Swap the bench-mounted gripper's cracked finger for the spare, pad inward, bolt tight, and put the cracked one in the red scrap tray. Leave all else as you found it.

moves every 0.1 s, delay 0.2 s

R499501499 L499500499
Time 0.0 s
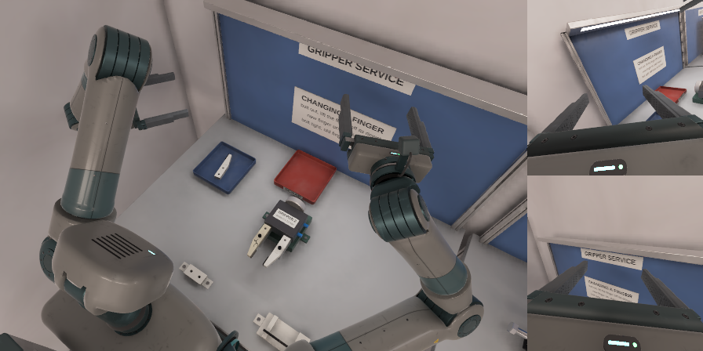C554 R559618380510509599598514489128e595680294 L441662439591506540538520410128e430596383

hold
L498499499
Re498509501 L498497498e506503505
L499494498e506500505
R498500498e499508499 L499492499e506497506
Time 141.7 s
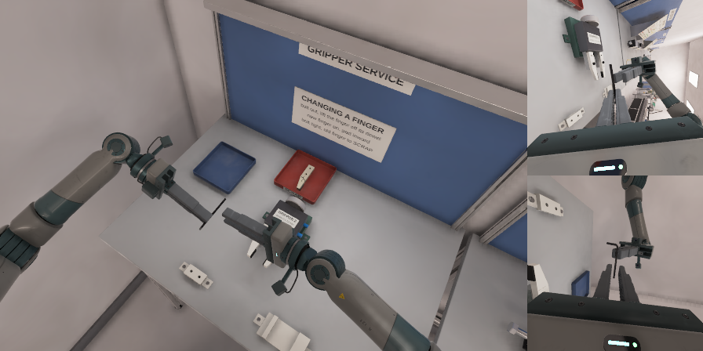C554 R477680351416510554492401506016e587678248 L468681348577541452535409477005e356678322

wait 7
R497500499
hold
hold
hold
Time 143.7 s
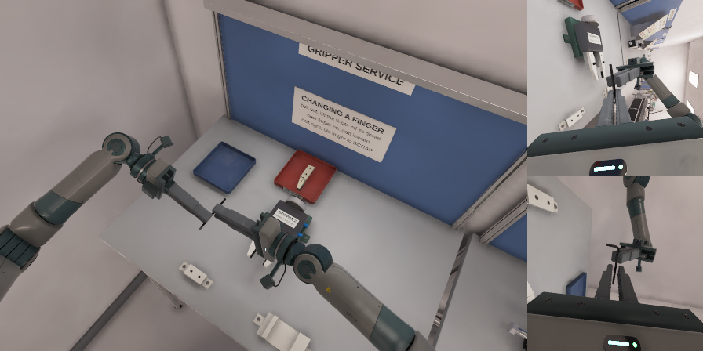C554 R470681355416510554492401506013e583679255 L468681348577541452535409477005e356678322

hold
hold
R498500498500500500486
hold
hold
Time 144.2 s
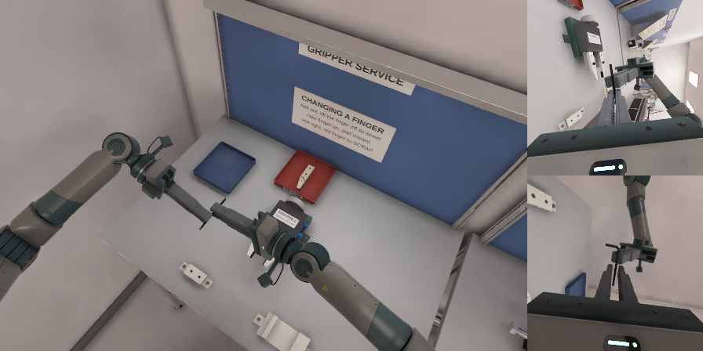C554 R470681355416510554492401506013e583679255 L468681348577541452535409477005e356678322

hold
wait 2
L499500499500500500515
L499500499500500500511
hold
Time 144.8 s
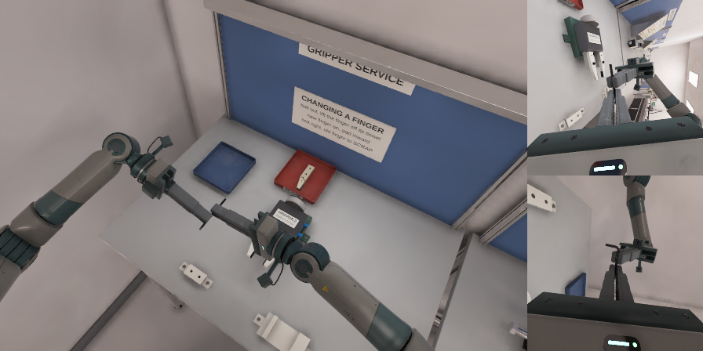C554 R470681355416510554492400506004e583680255 L468681347577541452535409477019e356678322

L498501499
L496500500
L493498503
L488496506501500500500
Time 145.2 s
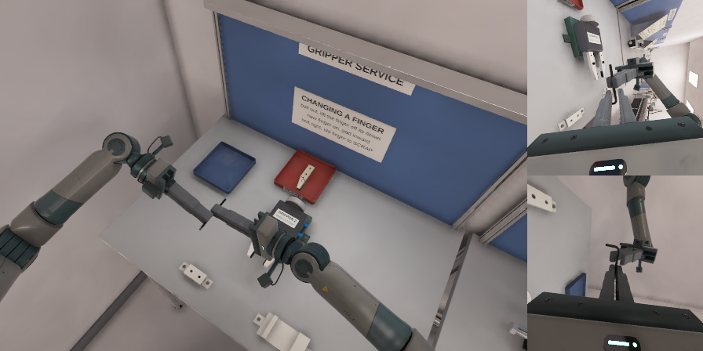C554 R470681355416510554492401506004e583680255 L467681347577541451535409477016e356677322

L483494508503498501500
R499501500500499499500 L475495510507495502512
R501502502499497497500 L467497511513490504500
R506506505498493494500 L457501512520484508519e446483484
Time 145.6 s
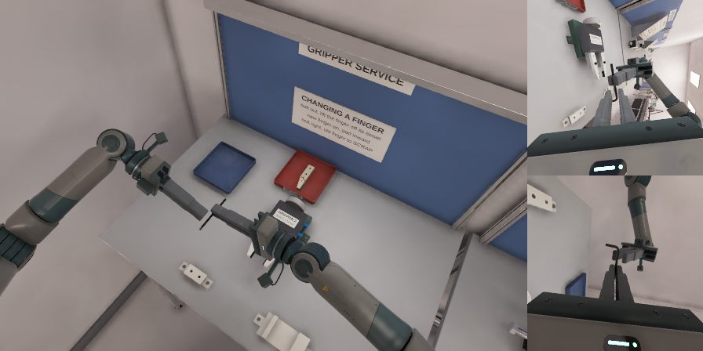C554 R470681355416510554492401506004e583680255 L463679350578544454536410475025e352676322

R512509508497489490500 L448503512527479511500e432478475
R520515510496483486500 L441502512530476513513
R529519512495477483500 L437499511531476513500
R538523513495473481500 L441496509528479512503
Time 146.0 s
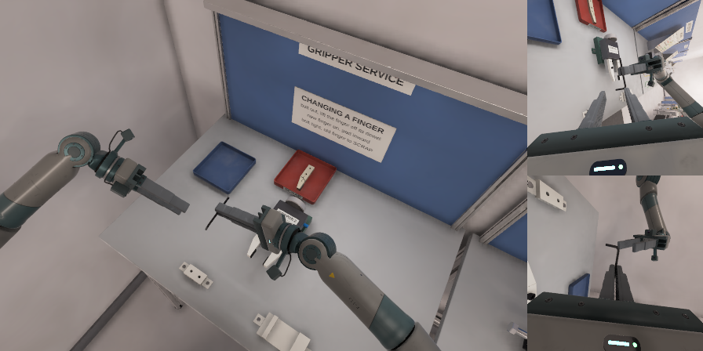C554 R474685358412520544481402507004e582678259 L447680354578561486553424462057e331669314

R545524513494472481500 L448494507524482511500
R545525510494474482500 L459493504518487508500
R540525507495478485500 L471495502512491506500
R530523504497484489500 L482497501507495503500
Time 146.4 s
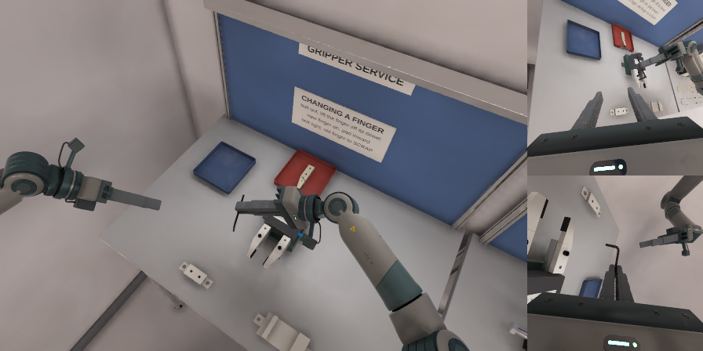C554 R488692363409540514460408503004e578670273 L429678357567570523572445457060e313660302

R518520502498490493500
R509515500 L495500499501499501500
hold
hold
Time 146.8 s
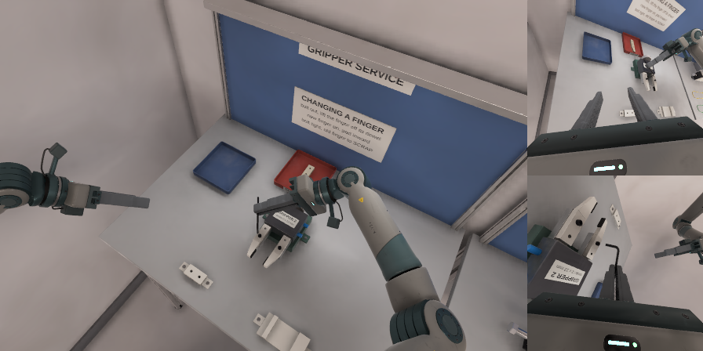C554 R496699364413549499451413499004e574666281 L425677358564571530575450457060e309658300

R499502499500500499500
L499501499
hold
hold
hold
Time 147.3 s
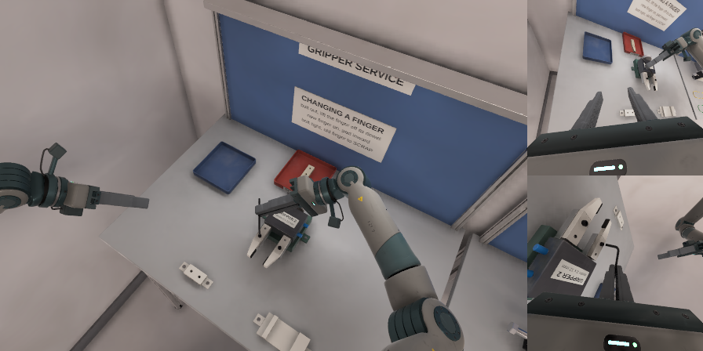C554 R496700364413550499450413499004e574665281 L425677357564571530576450457060e309658300

R499503499
R499506500500499501500
R499507500
R499506500
R499505499
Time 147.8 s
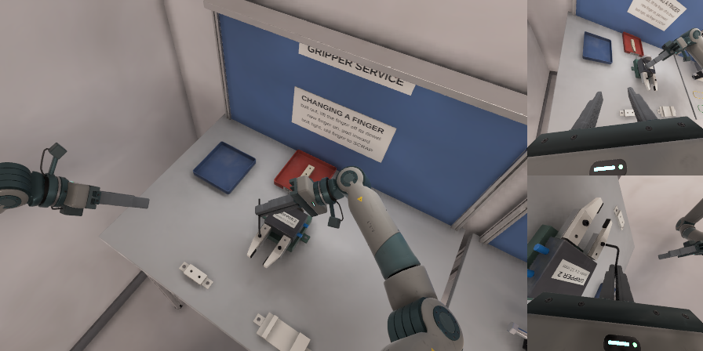C554 R496701364413549498451413499004e573666282 L425677357564571530576450457060e309658300

R498505498
R499505498500502499500
R500505498500504499500
R502503499501508499500
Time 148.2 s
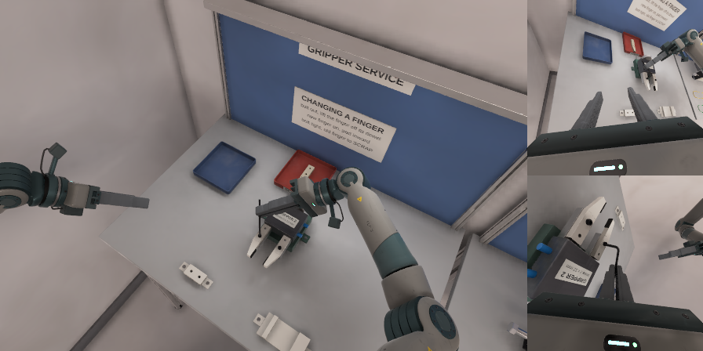C554 R496702364413548498452412499004e572667282 L425677357564571530576450457060e309658300

R504501499501511500500
R507502499501516499500
R510502499500519499500e523501470
R511502498500521499500e525499467
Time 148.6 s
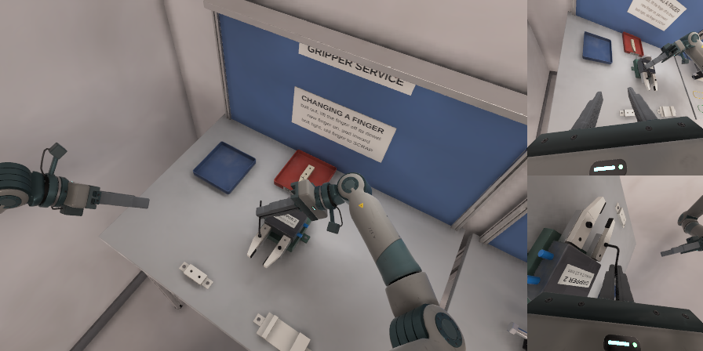C554 R497703364413549506451413504004e577668275 L425677357564571530575450457060e309658300

R512502497500522499500
R513502496500522499500
R513502495500523500500
R514502493499522500500
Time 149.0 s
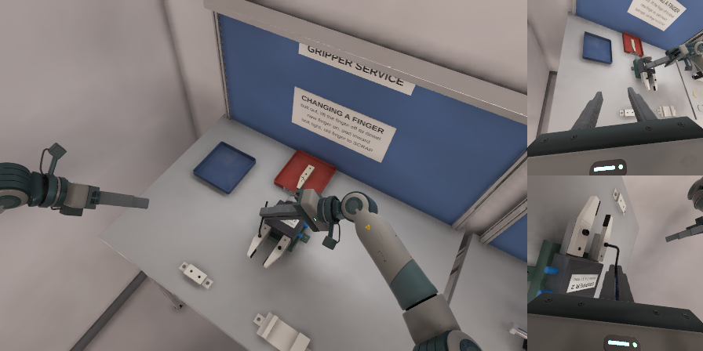C554 R500703364417549528453413515004e586668263 L424677357564571530575450457060e309658300

R514502492499522500500
R514502491498522499500
R513502489498522499500
R512502488498521500500e509500478
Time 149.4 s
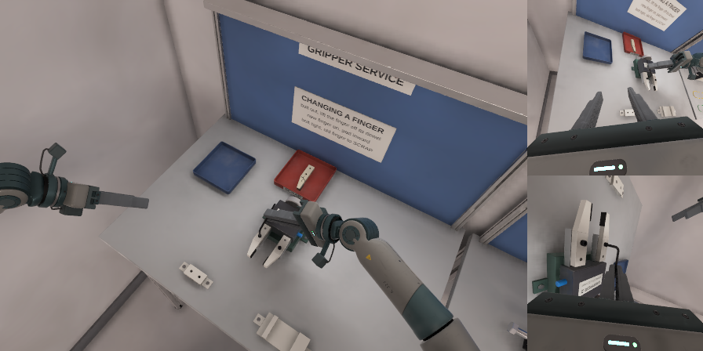C554 R504703363428548549459412526004e593665253 L424677357564571530575450457060e309658300

R511502487498520500500e500517476
R510502486498520500500
R510502485498521500500
R509502484499522500500
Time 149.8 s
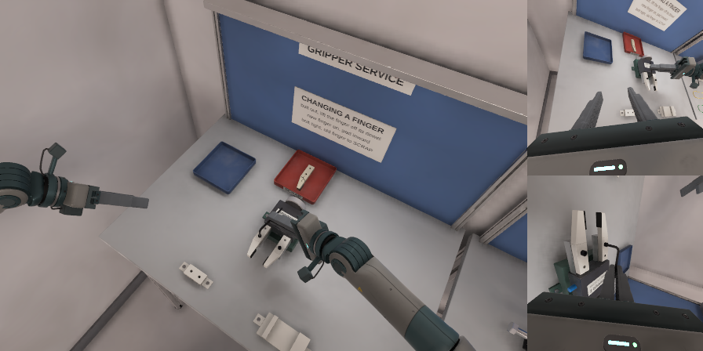C554 R507703361443549566467413535004e594670245 L424677358564571530575450457060e309658300

R508502483499522501500
R507502484498519501500
R506502485498515501500
R505502488498509500500
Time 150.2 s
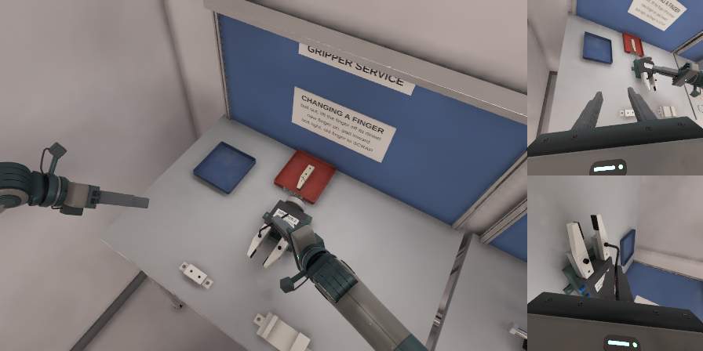C554 R509703358462548579477412542004e586684237 L424677358564571530575450457060e309658300

hold
R503502491
hold
hold
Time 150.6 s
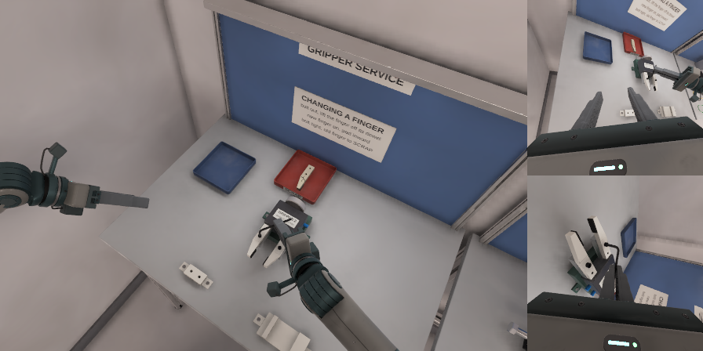C554 R510703357470548583482412544004e583688236 L424677358564571530575450457060e309658300

R501502494498498500500
R500502497498496500500
R498501500498493500500
R497500503498493499500
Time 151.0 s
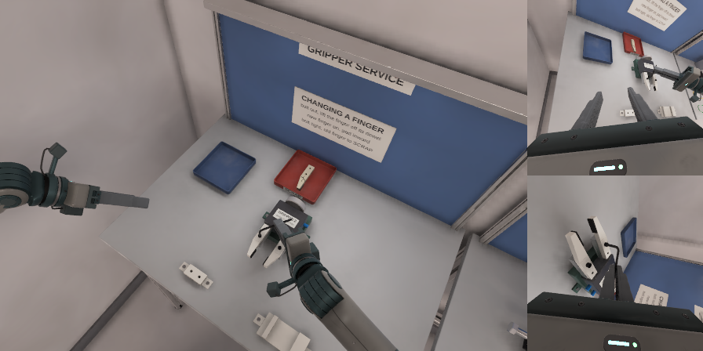C554 R510703357469548582482412544004e584687236 L425677358564571530575450457060e309658300

R497496503499494499500
R498491501
R498485500
R499481500
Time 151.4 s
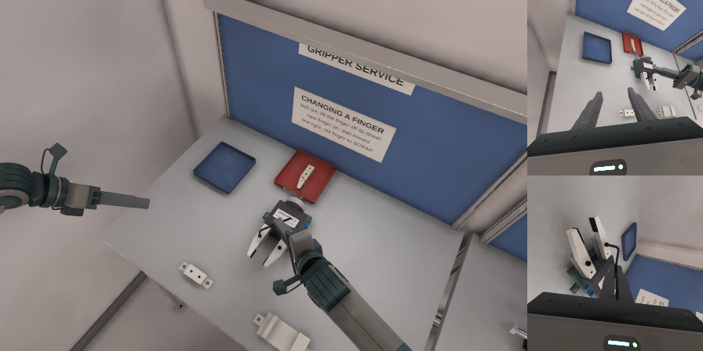C554 R509703358463550579479413545004e587683239 L425677357564571530575450457060e310658300

R499481499
R499482499
R499488499
hold
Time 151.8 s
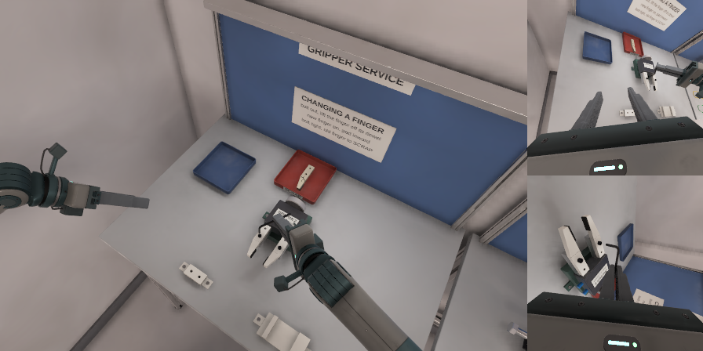C554 R509696358463549579478413544004e588681241 L425677357564571530576450457060e309658300

hold
hold
hold
hold
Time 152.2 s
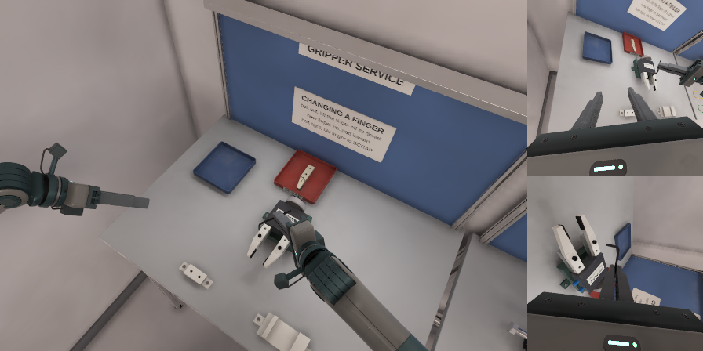C554 R509694358463549579478413544004e588680242 L425677357564571530576450457060e309658300

hold
B497499500
B487495500
B473489500
B460484500
B451480500
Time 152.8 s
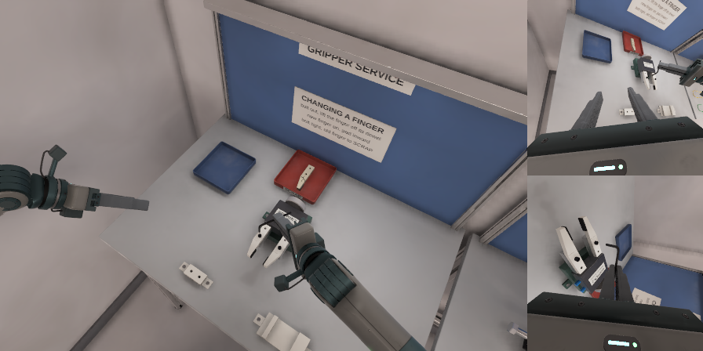C554 R510695353463550578478413545004e589680236 L425678353564571529575450458060e310658294

B447478500
B448477501
B453479501
B461483500
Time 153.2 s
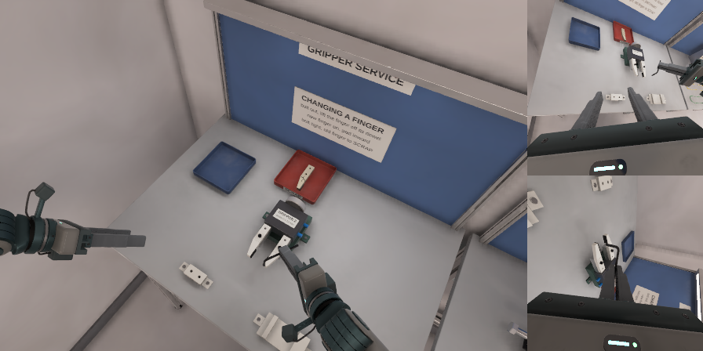C554 R514694327463549579478413544004e593680212 L429677327564571530575450457060e315658271

B472489500
B485494500
hold
hold
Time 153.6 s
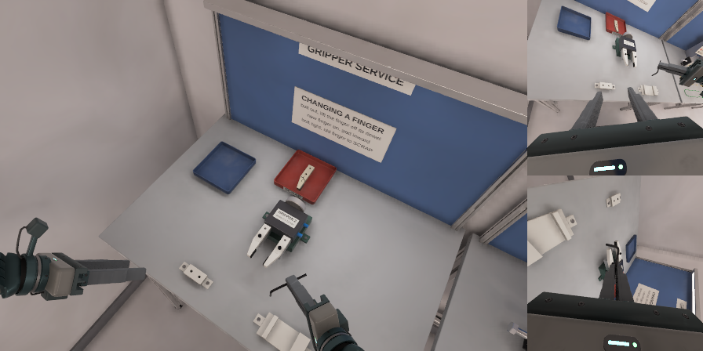C554 R517694314463549579478413544004e596680199 L432677313564571530576450457060e318659257

hold
hold
hold
hold
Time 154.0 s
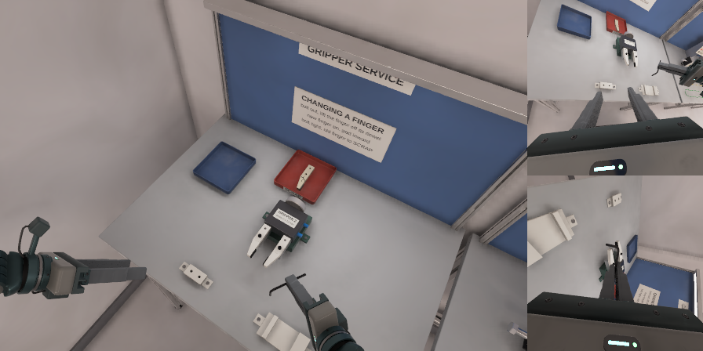C554 R516694315463549579478413544004e596680199 L432678315564571530575450457060e317658257

hold
hold
hold
hold
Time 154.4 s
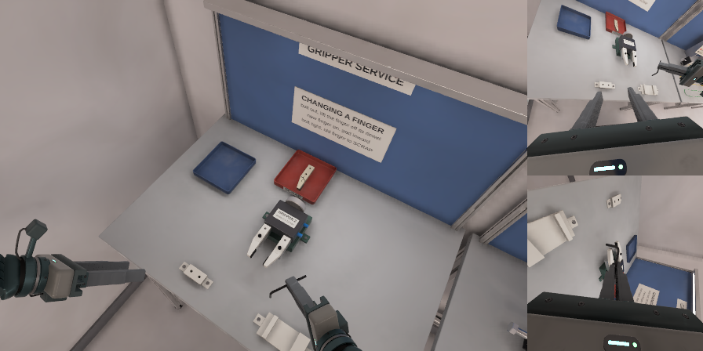C554 R517694315463549579478413544004e596680198 L432677314564571530575450457060e317658257

hold
R500501498501499496500
R499503497501497491500
R497506495502494482500
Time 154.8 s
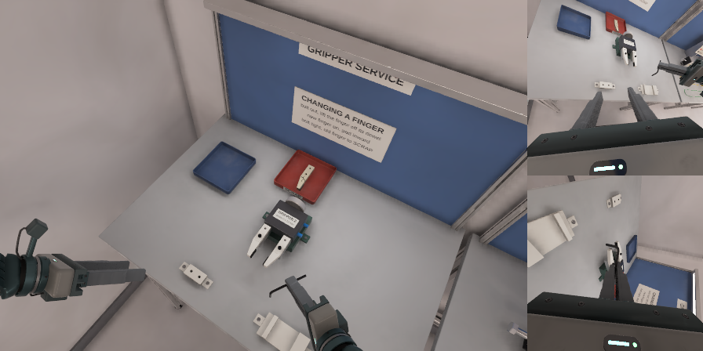C554 R517694314463549579477413544004e596680199 L432677314564571530575450457060e317658257

R496509493502490473500
R495511490502486465500
R495512489502483460500
R495512487501481457500
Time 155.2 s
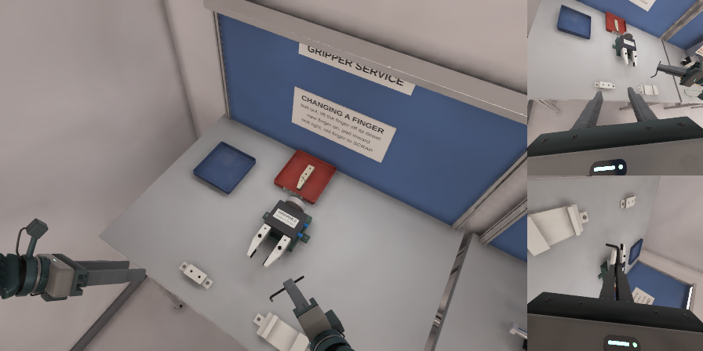C554 R515697313470556577451422538004e596677203 L432677314564571530575450457060e317658257

R495512486499479457500
R495512484497478457500
R496512484495477458500
R496512482494476458500
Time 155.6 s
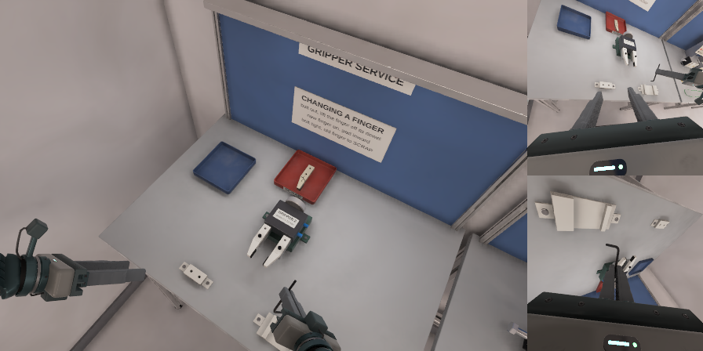C554 R514700308483567572412456520004e595671214 L432677314564571530575450457060e317658257

R496511482492475459500
R496511481490474460500
R496511480489473462500
R496512479487472463500
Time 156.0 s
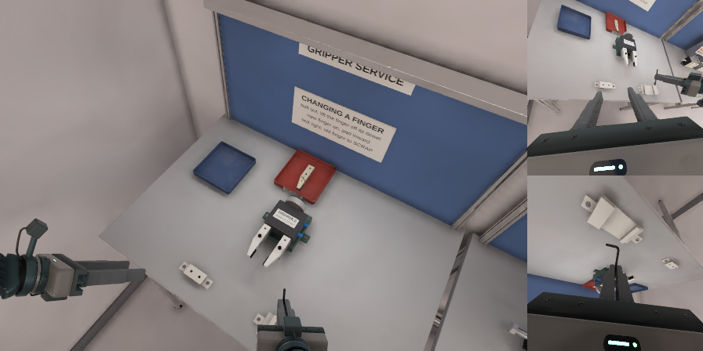C554 R512704303499576565400504493004e591664227 L432677314564571530575450457060e317658257

R496512478485471464500
R496514478483471465500e477471542
R495515478483471467500e475456547
R496519479483473471500e473450546
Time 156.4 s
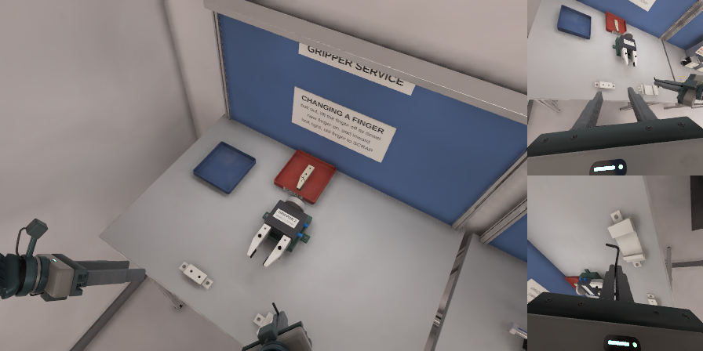C554 R511708296513583554418540458004e584656241 L432677314564571530575450457060e317658257

R498521481484477475500e473451542
R500521486488484483500e478469528
R500518491492490490500
R500512495
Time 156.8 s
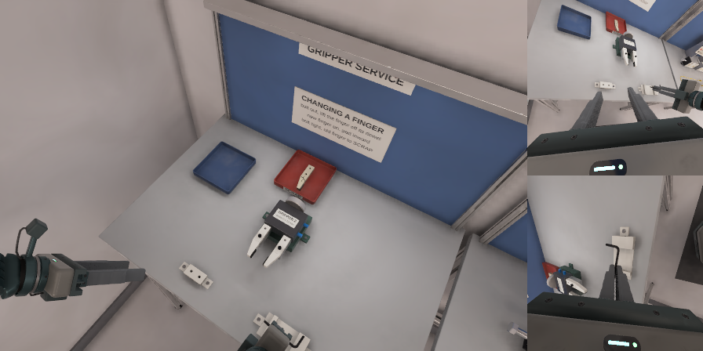C554 R509715290525585545449552431004e575642254 L432677314564571530575450457060e317658257

hold
R500503498
hold
hold
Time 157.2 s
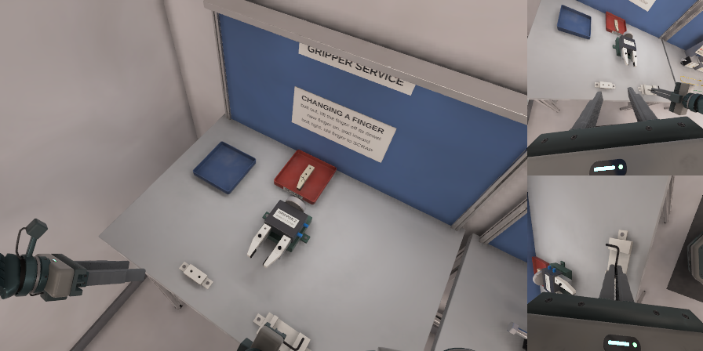C554 R509718289527586543454551428004e574641256 L432677314564571530575450457060e317658257

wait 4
R503501499
hold
hold
hold
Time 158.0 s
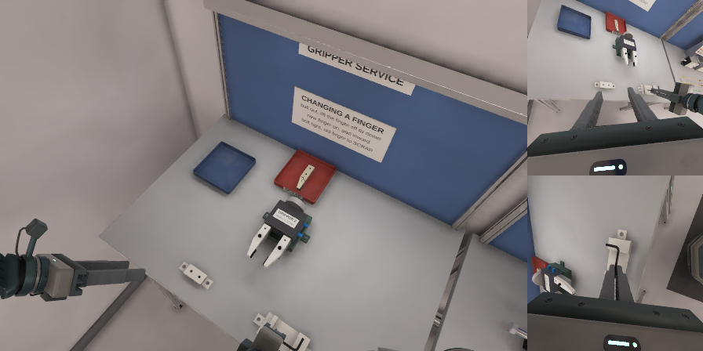C554 R510718289527586543454551428004e574641255 L432677314564571530575450457060e317658257

hold
R501504499
R500508499
R500512499
R500513499
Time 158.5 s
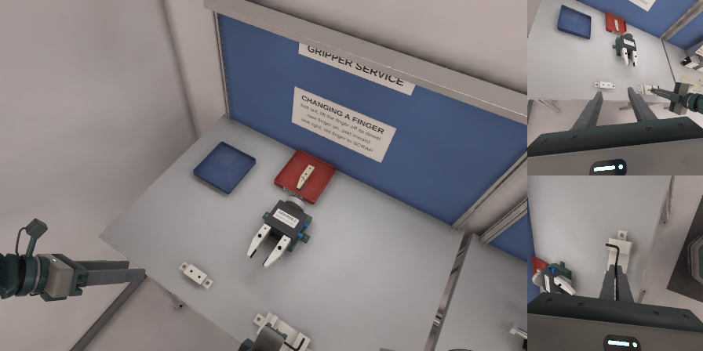C554 R510718289527586543454551428004e574642255 L432677314564571530575450457060e317658257

R500512499
R500509499
hold
R500503499500500501514
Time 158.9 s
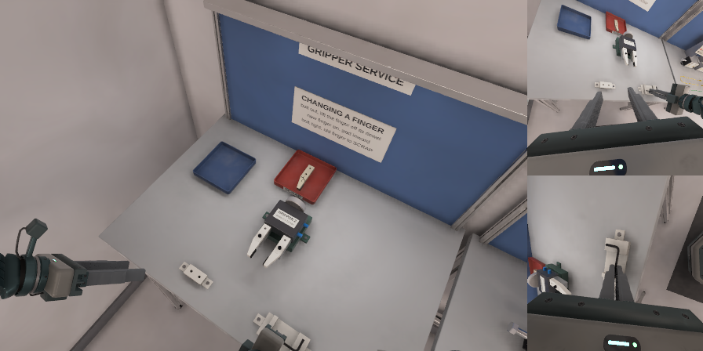C554 R510722289527586543454551428004e574644255 L432677314564571530575450457060e317658257

R501501499500500500505
hold
hold
hold
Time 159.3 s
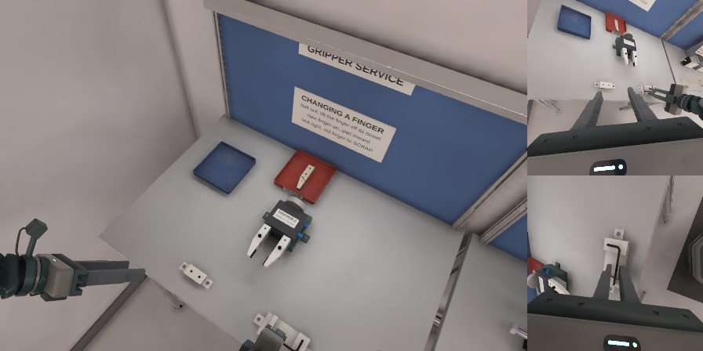C554 R510723289527586543453551427008e574644255 L432677314564571530575450457060e317658257

hold
R499497497
R498492495
R497485494500499501500
R498479497501497500518e503479504
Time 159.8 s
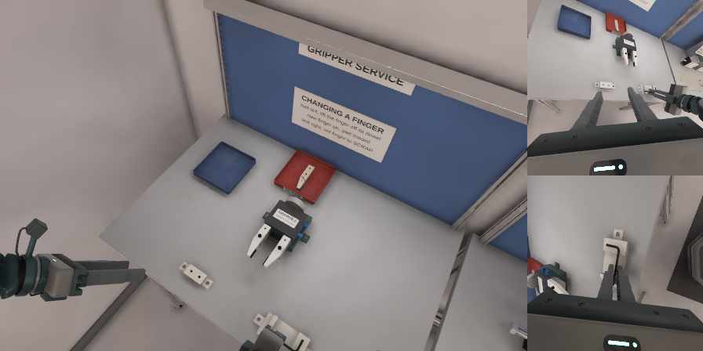C554 R510723289527586543454551427008e573644255 L432677314564571530575450457060e317658257

R501470505504491500500e509468501
R504462514507484499528e516460496
R507454524511476498500e527456486
R510450530513472496512e535454478
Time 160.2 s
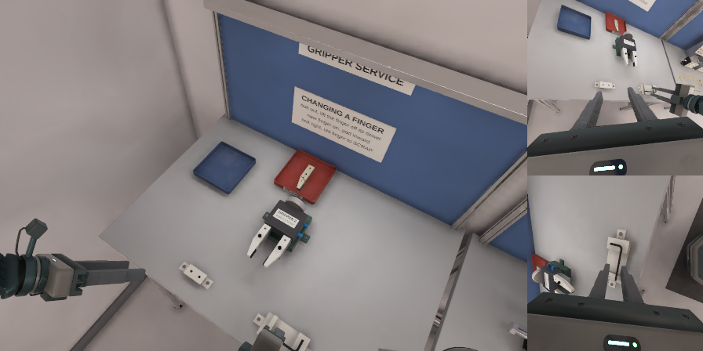C554 R509715289524585547458553426041e576636256 L432677314564571530575450457060e317658257

R510453531514472496500e533449476
R509460527513475495500e527451478
R507471519511481496500
R504481512508487497500
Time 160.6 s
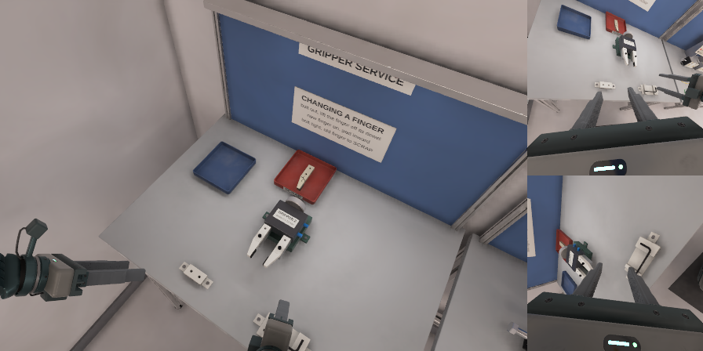C554 R512699299510576564483565425060e586620249 L432677314564571530575450457060e317659257

R502490506
hold
hold
hold
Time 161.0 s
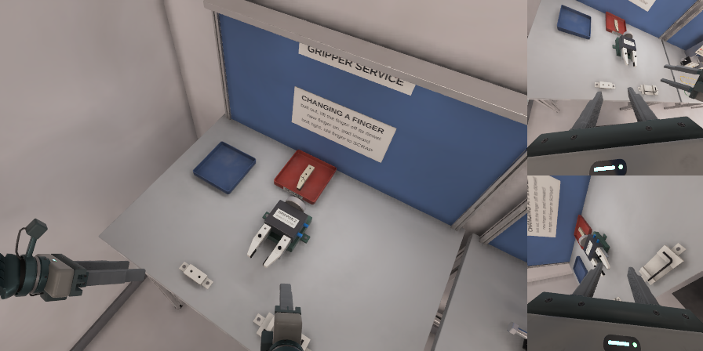C554 R513692304502570571496571430060e590615245 L432677314564571530575450457060e317659257

hold
hold
hold
hold
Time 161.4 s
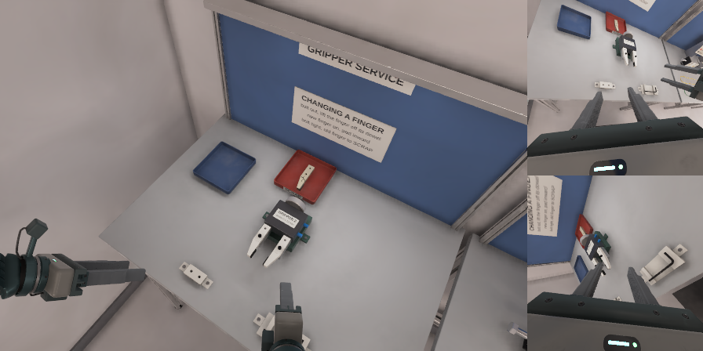C554 R513692304502570571496571430060e590615245 L432677314564571530575450457060e317659257

hold
hold
hold
hold
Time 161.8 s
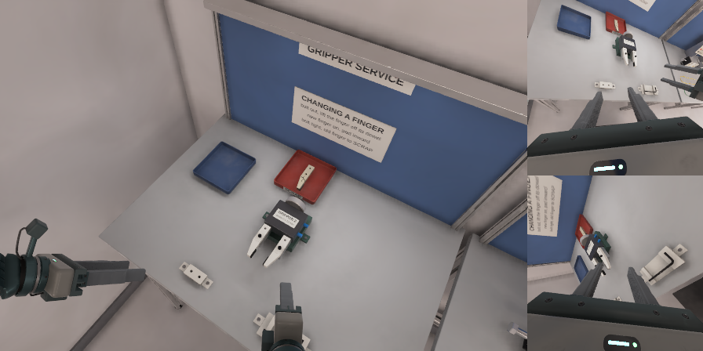C554 R513692304502570571496571430060e590615245 L432677314564571530575450457060e317659257

done
